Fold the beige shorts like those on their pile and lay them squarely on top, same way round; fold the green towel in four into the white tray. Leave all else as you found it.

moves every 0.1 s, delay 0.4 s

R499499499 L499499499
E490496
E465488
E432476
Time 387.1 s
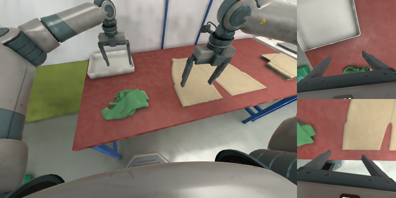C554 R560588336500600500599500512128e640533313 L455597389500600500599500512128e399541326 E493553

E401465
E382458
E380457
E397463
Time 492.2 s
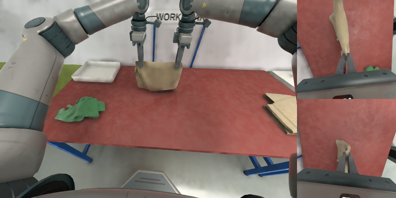C547 R541572379501600502487502401009e603513319 L491572386500600501488501401007e422524339 E505547

R491485487499506500500 L494486498500507500500
R490489486500507500500 L492489498500507500500
R488491484500507500500 L491490497500507500500
R486491483500508500500 L490491496500507500500
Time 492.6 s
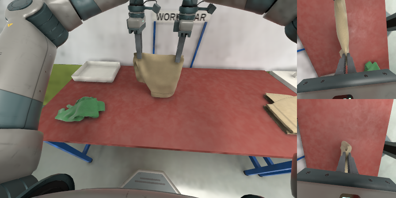C547 R539562375501600500480500402009e601507318 L489562386500600499480499402007e423515337 E505547

R485491481500508500500 L490491494500508500500e494493496
R483492480500508500500 L488492493500508500500e491491494
R482492478500508500500 L487492492500509500500e490490493
R480493477500509500500 L485492491500509500500
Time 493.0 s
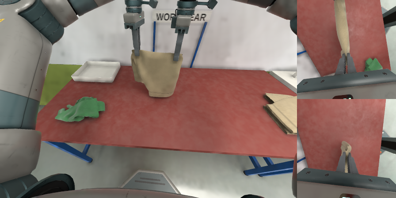C547 R535559370501600500471500404009e600504316 L486559385500600499472499404007e421514336 E505547

R478493476500509501500 L485492491500509500500
R476494475499510501500 L483493490500509500500
R475493474499510501500 L483494490500510500500e485495493
R474494473500510500500 L482494488500510500500e484490490
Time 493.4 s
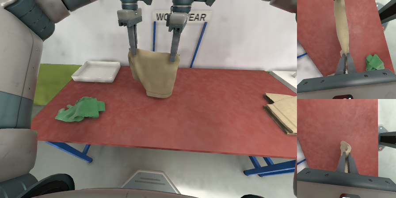C547 R529557363501600500462501408009e598501315 L482556383500600499462499407007e417511333 E505547

R473494472500510500500 L482494488500510500500e484491490
R471494472500510500500 L482494486500510500500
R471495472500510500500 L481495486500510500500
R470496471500510500500 L481495486500510500500
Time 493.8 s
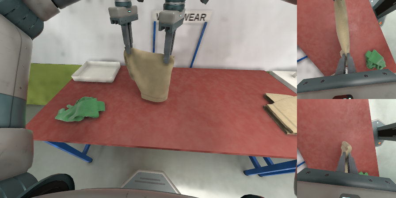C547 R520555355501600500451500413009e594497314 L476555380500600500452500412007e411508330 E505547

R469496471500511501500e479485495 L480495486500511500500
R469496470500511501500 L480495485500511500500
R469496470500511501500 L481495484500511500500e483497490
R468496471500510500500 L482496484499511501500e484492487
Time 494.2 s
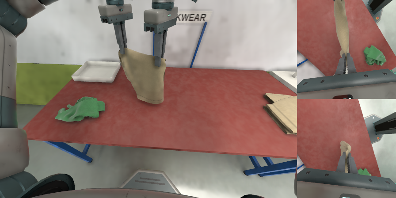C547 R510553345501600500441501419009e588492313 L469553376500600500441500419007e404508327 E505547

R468497471499510500500 L482496484499510501500e483493487
R469498472499510500500 L482496484500510500500e482498489
R469498472500510501500 L482497484500510500500e481503490
R469497473500510501500 L482497484500510500500e482505491
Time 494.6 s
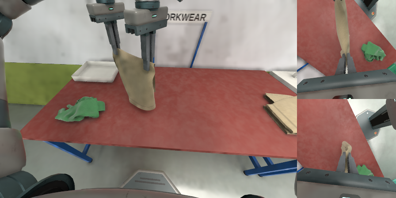C547 R499552336501600501431501428009e580486310 L463552371500600500431500428007e396507323 E505547

R469497473500510501500 L483497484500510500500e483505491
R470498474500510501500 L484497484500510500500
R471499475500510500500 L485498484499509500500
R472499476500509500500 L485498485499509500500e486499489
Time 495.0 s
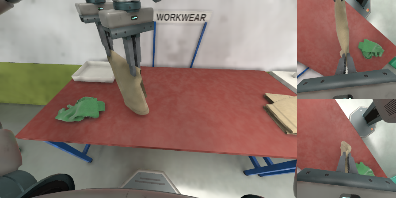C547 R488552326501600500423501437009e570481308 L456551366500600500423500436007e389507318 E505547

R473498477500508500500 L486498485500509501500e487494486
R475499478500508501500 L487498486500508500500e487495486
R476498480500508501500 L488498486500507500500
R478499481500507501500 L489498487500507500500
